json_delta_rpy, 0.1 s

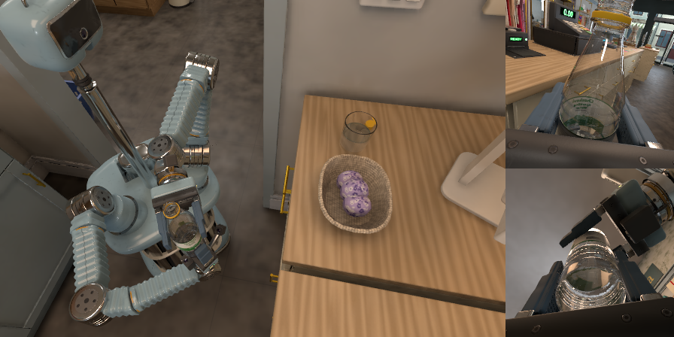R 480 40 933, 0 0 100, -98 -22 0, 63. L 497 34 1001, 97 -26 0, -26 -97 0, 62. Camera 744 52 1542, -47 29 -83, 56 83 -3

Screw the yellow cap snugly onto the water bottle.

{"right": {"grip": 0.60}, "left": {"grip": 0.64}}
